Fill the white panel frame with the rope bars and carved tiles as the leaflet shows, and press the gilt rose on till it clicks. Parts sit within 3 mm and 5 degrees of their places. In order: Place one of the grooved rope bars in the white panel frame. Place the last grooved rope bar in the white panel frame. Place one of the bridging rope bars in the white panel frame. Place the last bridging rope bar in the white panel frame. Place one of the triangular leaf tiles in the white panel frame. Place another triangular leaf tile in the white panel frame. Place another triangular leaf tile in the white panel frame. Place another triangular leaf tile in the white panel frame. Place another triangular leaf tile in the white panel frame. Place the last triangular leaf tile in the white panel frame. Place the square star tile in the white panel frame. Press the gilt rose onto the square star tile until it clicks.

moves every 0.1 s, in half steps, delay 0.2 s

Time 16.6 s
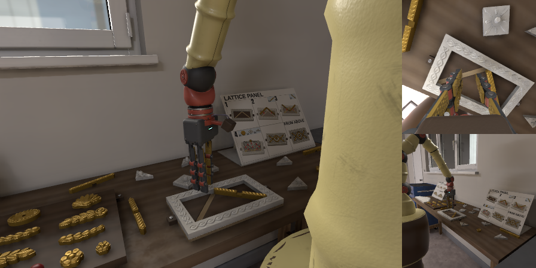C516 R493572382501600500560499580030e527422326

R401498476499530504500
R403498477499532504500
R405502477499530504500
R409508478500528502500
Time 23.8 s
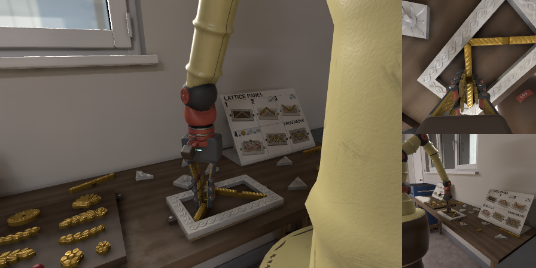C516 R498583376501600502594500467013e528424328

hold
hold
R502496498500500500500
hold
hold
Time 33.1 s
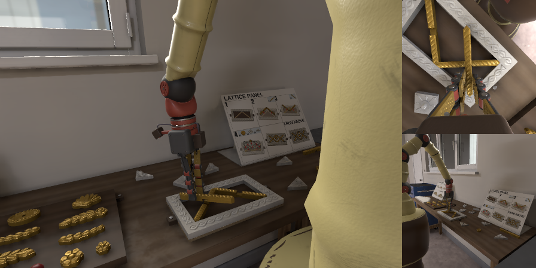C516 R491578379508600497466500406013e523425330

R500502500
R498500500502500502500
R498500500503500507500
R502502498504500511500
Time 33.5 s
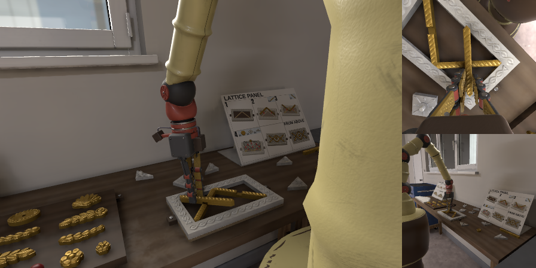C516 R490580379508600497466500406013e522426330

R502504498504500509500
R504504499503500505500
R505502497
R507500497500500502500
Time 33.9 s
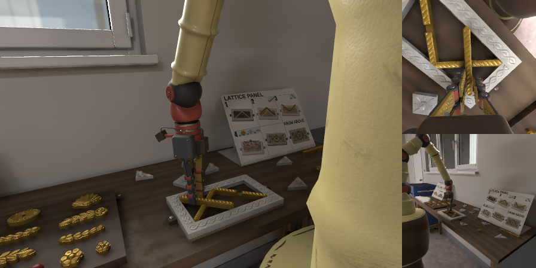C516 R490581379502600500466501406013e524426330

R507502497
R504504499500500502500
R502504498
R502502498
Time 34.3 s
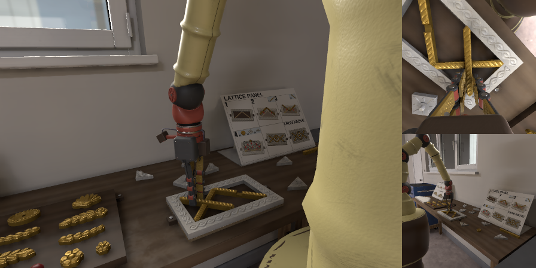C516 R491582379501600500467501406013e524426330

R502500498
hold
hold
R502500498500500500514
R502500498500502500506
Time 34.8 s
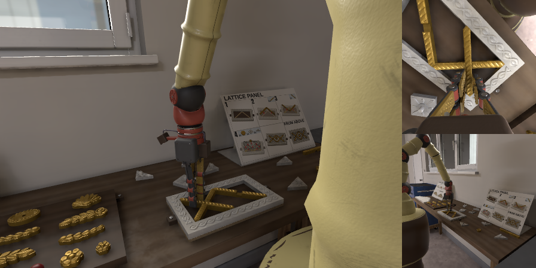C516 R491583379500600500467500406013e524426331

hold
R502500498500500500500
hold
hold
R502486498
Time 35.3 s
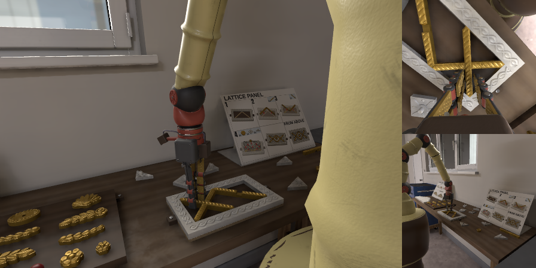C516 R491583379501600500466500406019e524426331

R502468498
R514452509
R538448525500496500500
R562458542500492500500
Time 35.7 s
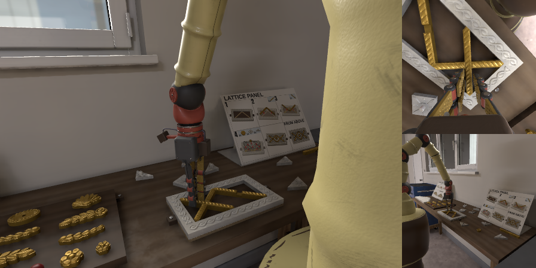C516 R491581379500600500466501406019e525425329

R578474556500488500500
R588490564500484500500
R590496567500482500500
R592498565500482498500
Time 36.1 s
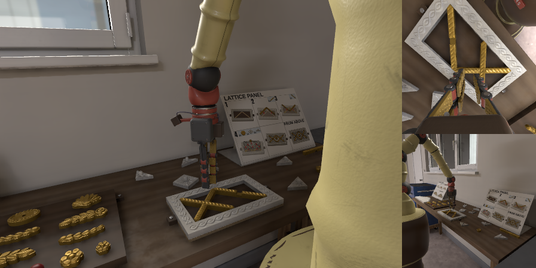C516 R502572387500600500471500404019e533422328

R592498565500482498500
R592498565500482498500
R592498567503482497500
R590498565503480497500
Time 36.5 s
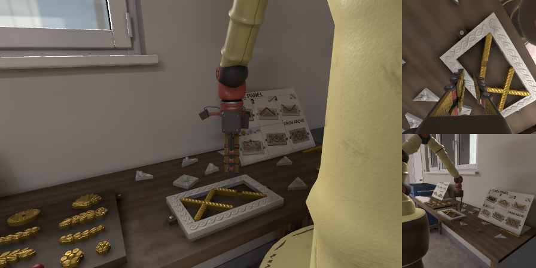C516 R524572403499600499486499401019e542424337

R590498565502480498500
R590498565500482498500
R592498565500482498500
R590498567503482497500
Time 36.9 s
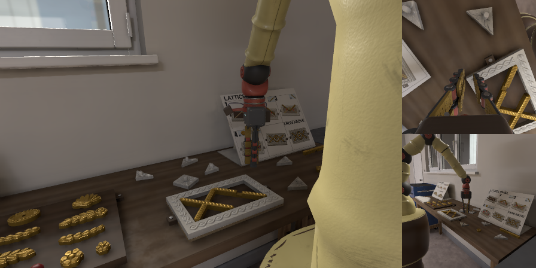C516 R540572416499600500498500400019e547426343

R590498565503480497500
R590498565500480498500
R590498565500482498500
R588498564502482498500
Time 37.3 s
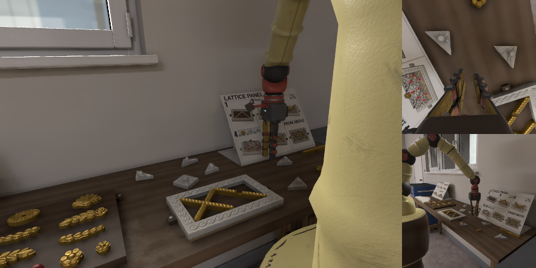C516 R560572430499600500512500401019e555431352

R588496564502482498500
R588496564502482498500
R586496564500482498500
R587498562500482498500
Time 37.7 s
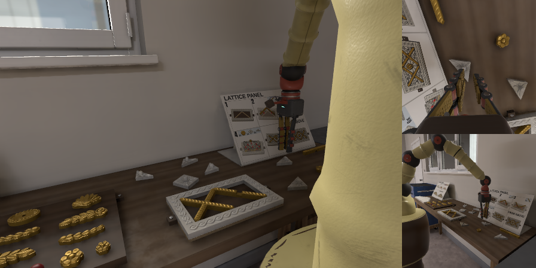C516 R579572445499600500526500403019e565438362

R586498564503480497500
R587500562503482497500
R585502561502486498500
R569512550502490498500
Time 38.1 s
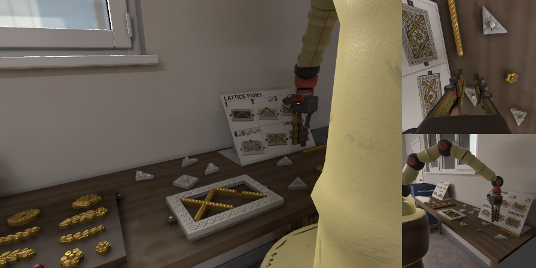C516 R598572459499600499539500408019e574449372

R546520533
R521518515
R505506503502500498500
R498498498
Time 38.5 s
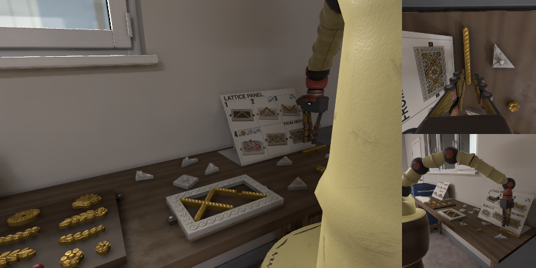C516 R613576470499600499546500411019e582461379

hold
hold
hold
hold
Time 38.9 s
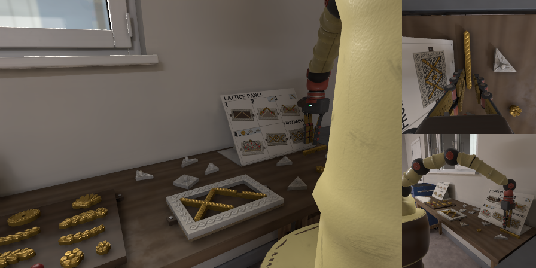C516 R614577471500600500546500411019e583462380

R495496497
hold
hold
hold
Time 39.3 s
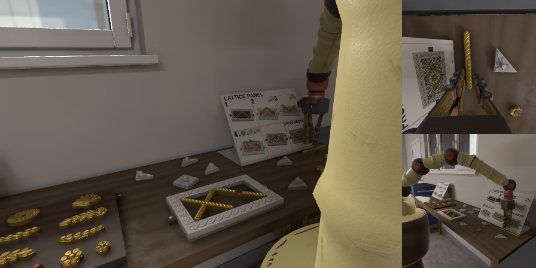C516 R614577471500600500546500411019e582462380

R500504498500500500511
R498514498
R499526496
R498532498
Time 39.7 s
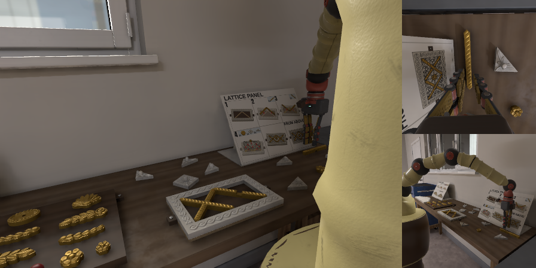C516 R614578471500600500546500411020e582462380

R498528498
R498518498
R498506498
hold
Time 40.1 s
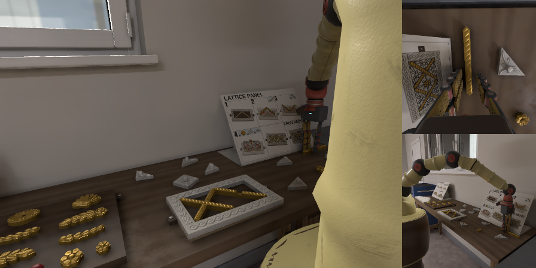C516 R614585471500600500546500411030e583466382

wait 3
R501496496500500500470
hold
R498496498
hold
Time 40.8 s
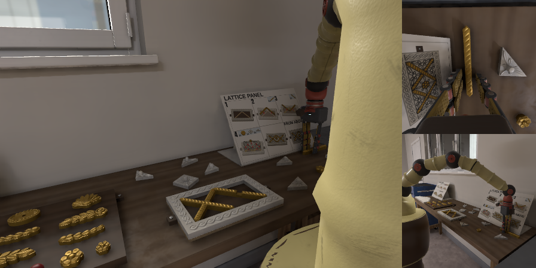C516 R614586471500600500546500411030e583466382

hold
hold
hold
hold
